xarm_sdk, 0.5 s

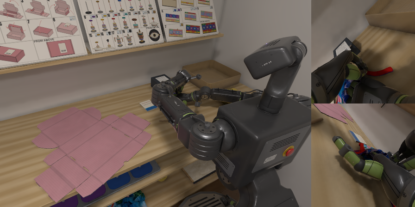R 593 -11 717, 27 20 -94, 62 71 33, 96, tips 120 35 37, 26 142 99, 4 149 106, -17 145 98, -24 37 55. L 653 -55 782, 5 -6 -100, -99 16 -6, 0, tips 15 -43 124, 23 -49 125, 6 -50 124, -10 -40 65, -21 -40 59. Base. Camera -291 546 1466, 75 -34 -57, -40 -91 2
right.set_servo_cartesian([592.7, -10.7, 717.0, 160.6, 3.7, 137.4])
right.set_gripper_position(850)
right.move_thumb(120.0, 34.6, 37.0)
right.move_index(25.9, 141.7, 99.5)
right.move_middle(4.1, 149.4, 106.2)
right.move_ring(-17.4, 144.5, 97.6)
right.move_little(-23.7, 37.0, 54.7)
left.set_servo_cartesian([652.6, -54.5, 782.1, -176.8, -3.0, -99.3])
left.set_gripper_position(0)
left.move_thumb(14.9, -43.2, 123.6)
left.move_index(23.4, -49.5, 125.1)
left.move_middle(6.5, -50.1, 123.9)
left.move_ring(-10.1, -40.4, 64.8)
left.move_little(-21.3, -39.6, 59.0)
base.move(0.0, 0.0, 0.0)

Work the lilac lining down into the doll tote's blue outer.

right.set_servo_cartesian([593.0, -10.8, 716.9, 160.6, 3.7, 137.3])
right.move_index(26.0, 141.8, 99.5)
right.move_middle(4.0, 149.2, 105.4)
right.move_ring(-17.7, 144.4, 97.1)
right.move_little(-23.7, 37.0, 54.6)
left.set_servo_cartesian([652.3, -54.9, 779.9, -176.8, -3.0, -99.3])
left.move_thumb(14.7, -43.6, 122.4)
left.move_index(23.5, -49.4, 124.5)
left.move_middle(5.6, -51.2, 124.3)
left.move_ring(-10.0, -40.0, 58.9)
left.move_little(-20.6, -39.7, 55.2)
